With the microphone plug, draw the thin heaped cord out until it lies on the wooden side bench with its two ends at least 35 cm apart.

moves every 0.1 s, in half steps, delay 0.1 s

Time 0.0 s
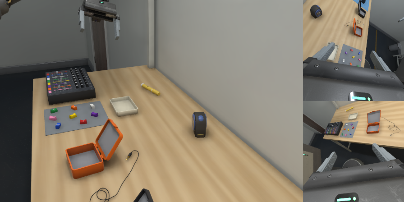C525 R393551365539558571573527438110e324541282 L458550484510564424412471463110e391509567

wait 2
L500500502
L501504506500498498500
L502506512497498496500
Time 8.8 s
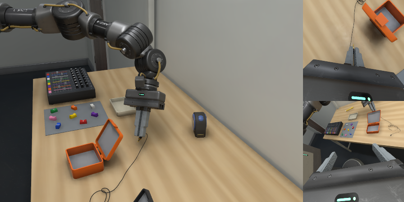C525 R393551365539558571573528438110e324541282 L493609420488584447409511539006e438536477

L533498551512464500500
L531496551512464500500
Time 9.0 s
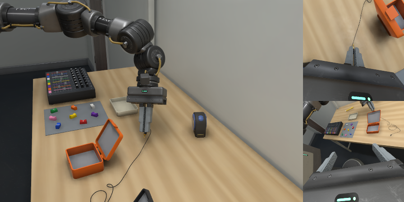C525 R393551365539558571573528438110e324541282 L496609426495586449404510526006e439536482

L529496551510464500500
L531498553510464498500
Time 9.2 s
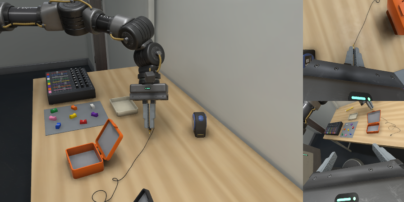C525 R393551365539558571573528438110e324541282 L500608431502588453401509513006e439535486

L529500553510464498500
L525504546510466500500
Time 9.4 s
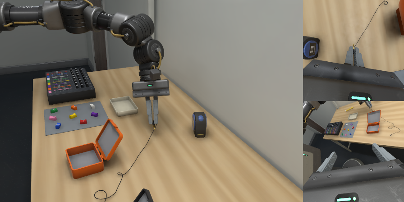C525 R393551365539558571573528438110e324541282 L503608437508590457400509500006e439535490

L520510537508472500500
L516518529506482499500
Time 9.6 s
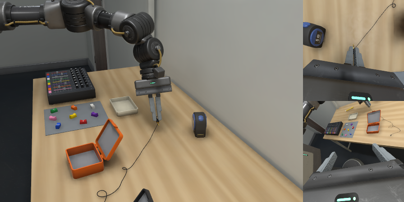C525 R393551366539558571573528438110e324541282 L506609442514591461401510488005e439535493

L513522526502492500500
L511528522
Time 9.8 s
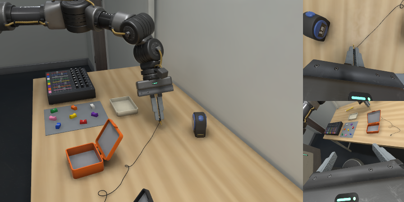C525 R393551365539558571573528438110e324541282 L507610445517592465402510481005e439536494

L507530517
L506520509
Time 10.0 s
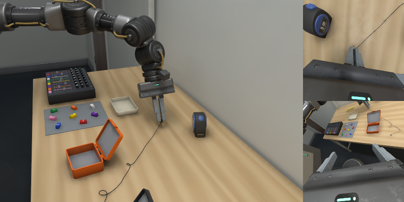C525 R393551365539558571573528438110e324541282 L509613448517592465403510480005e439537493

hold
hold
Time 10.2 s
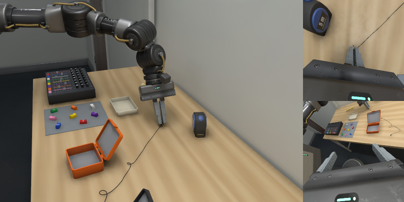C525 R393551365539558571573528438110e324541282 L509616449517592465403510480005e439539493

hold
L500500500500500500521
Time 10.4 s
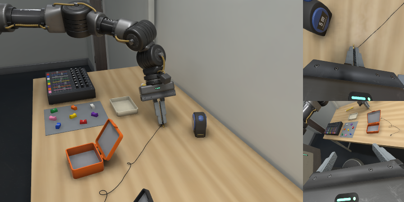C525 R393551365539558571573528438110e324541282 L509616449517592465403510480005e439539492

hold
hold
hold
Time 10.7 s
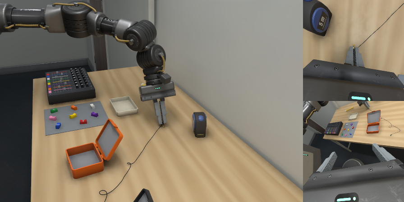C525 R393551365539558571573528438110e324541282 L509616449517592465403510480011e439539492

hold
hold
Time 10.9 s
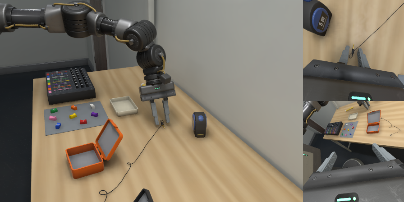C525 R393551365539558571573528438110e324541282 L509616449517592465403510480026e439539492

L498496500
L495482505
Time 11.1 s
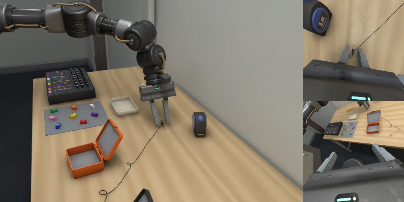C525 R393551365539558571573528438110e324541282 L509616449517592465403510480026e439539492

L490464512500500500506
L481442518
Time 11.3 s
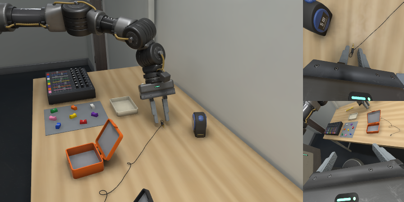C525 R393551365539558571573528438110e324541282 L509613450517592465403510480026e439538494

L471428516500500500518
L459422510
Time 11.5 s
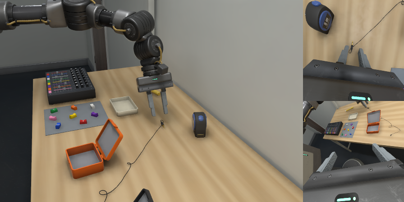C525 R393551365539558571573528438110e324541282 L507607451517592465403510480037e439534499

L452424505500500500511
L451428502
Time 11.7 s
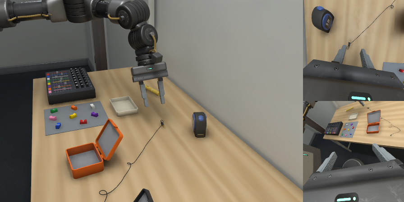C525 R393551365539558571573528438110e324541282 L502598452517592465403510480051e437530506

L453436501500500502506
L463448499
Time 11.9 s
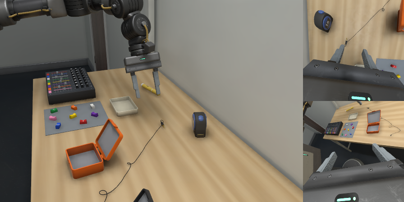C525 R393551365539558571573528438110e324541282 L497591453518592465403511479060e436526512

L475464499
L488482500
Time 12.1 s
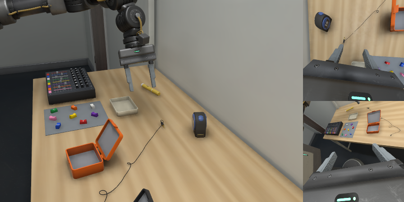C525 R393551365539558571573528438110e324541282 L493586453517592465403511479061e434523515

hold
hold
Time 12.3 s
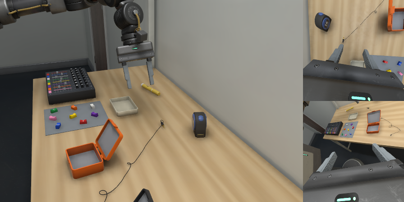C525 R393551365539558571573528438110e324541282 L492584453517592465403510479061e434522516

L500500498
hold
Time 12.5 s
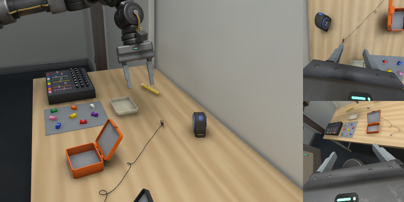C525 R393551365539558571573528438110e324541282 L492584453517592465403510480061e434522516

hold
hold
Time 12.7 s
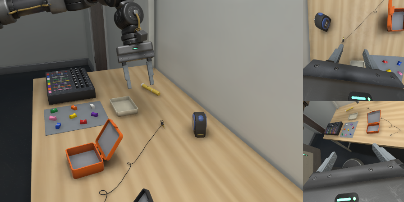C525 R393551365539558571573528438110e324541282 L492584453517592465403510480061e434522516

hold
hold
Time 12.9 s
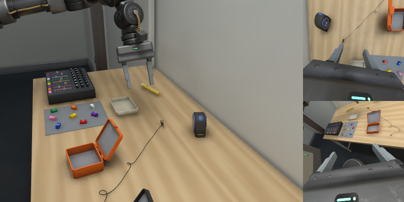C525 R393551365539558571573528438110e324541282 L492584453517592465403510480061e434522516

hold
hold
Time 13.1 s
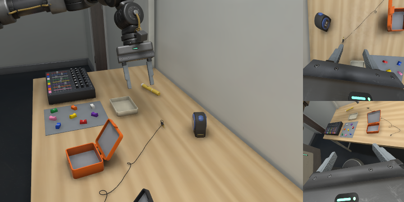C525 R393551365539558571573528438110e324541282 L492584453517592465403510480061e434522516

done
